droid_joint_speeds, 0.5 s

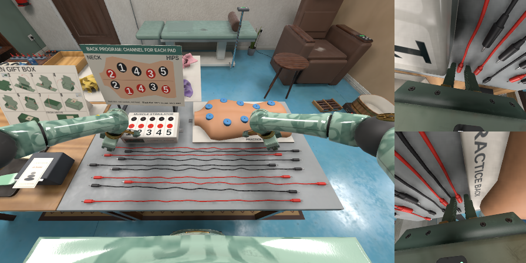R joints 76 35 -108 78 90 -105 -1, 488 -356 17, -1 -58 -82, 100 -1 -1, 18. L joints 71 44 -98 79 84 -101 -12, 485 401 15, 0 51 -86, -100 1 1, 21. Torso joints 364. Base. Head 0 53. Camera 131 0 592, 61 0 -79, 0 -100 0

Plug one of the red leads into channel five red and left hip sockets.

[-0.01, -0.01, 0.00, -0.02, -0.01, 0.02, -0.02, 0.84, -0.01, -0.01, 0.00, -0.02, -0.01, 0.02, -0.01, 0.81, 0.000, 0.000, 0.000, 0.000, 0.00, 0.00]
